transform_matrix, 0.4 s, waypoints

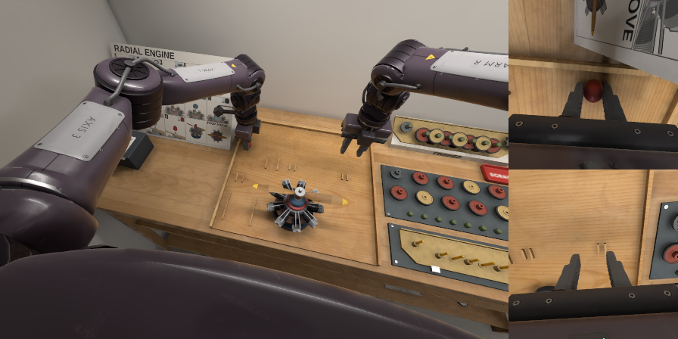R 577 -177 121, 0 0 -100, 1 -100 0, 37. L 607 154 25, 0 0 -100, 100 1 0, 26. Base. Head 13 58. Camera 126 15 649, 52 12 -85, 23 -97 0
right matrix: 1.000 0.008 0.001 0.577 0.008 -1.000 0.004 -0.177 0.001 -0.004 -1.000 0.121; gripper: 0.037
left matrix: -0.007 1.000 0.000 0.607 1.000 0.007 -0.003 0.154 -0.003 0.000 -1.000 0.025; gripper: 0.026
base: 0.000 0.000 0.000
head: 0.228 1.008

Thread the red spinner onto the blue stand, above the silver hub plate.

left matrix: -0.007 1.000 0.003 0.570 1.000 0.007 -0.003 0.120 -0.003 0.003 -1.000 0.073; gripper: 0.012
